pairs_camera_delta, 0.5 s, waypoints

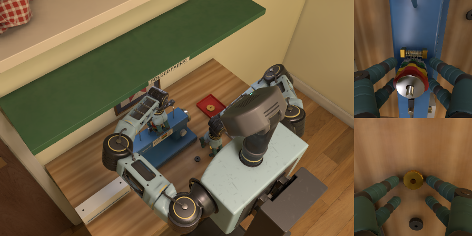R 159 146 1532, -7 53 85, 60 70 -38, 40, tips 19 -28 131, 19 27 131, -19 28 131, -19 -28 131. L -88 37 1386, -6 53 85, 65 66 -37, 47, tips 19 31 131, 19 -31 131, -19 -30 131, -19 31 131. Base. Camera 1349, 0 -58 -81

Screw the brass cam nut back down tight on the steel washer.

R: position x=+0 y=+1 z=+1 grip=-29 thumb thumb_x=+0 thumb_y=+12 thumb_z=-2 index index_x=+0 index_y=-15 index_z=-3 middle middle_x=+0 middle_y=-15 middle_z=-2 ring ring_x=+0 ring_y=+14 ring_z=-2 | L: position x=+0 y=-31 z=-44 rotation rx=+2.9 ry=-2.0 rz=+1.5 grip=-1 thumb thumb_x=+0 thumb_y=+0 thumb_z=+0 index index_x=+0 index_y=+0 index_z=+0 middle middle_x=+0 middle_y=-1 middle_z=-1 ring ring_x=+0 ring_y=+1 ring_z=-1 | base forward=+0 left=+0 turn_left=+0.0
